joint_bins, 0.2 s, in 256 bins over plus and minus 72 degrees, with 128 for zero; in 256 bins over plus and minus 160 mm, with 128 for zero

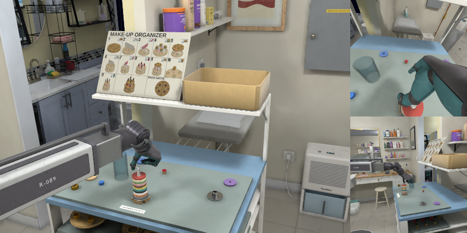R joints 11 88 80 20 -55 11, 715 -39 137, 3 45 -89, 94 -32 -13, 38, tips 15 9 122, 15 86 123, 6 36 86, -8 31 77, -18 32 69. Torso joints 697. Base. Camera -277 -718 775, 83 44 -35, 46 -89 -4

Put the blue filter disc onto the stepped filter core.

123 126 156 125 132 133 104 128 128 128 128 128 128 128 128 128 128 128 129 128 128 128 128 128 128 128
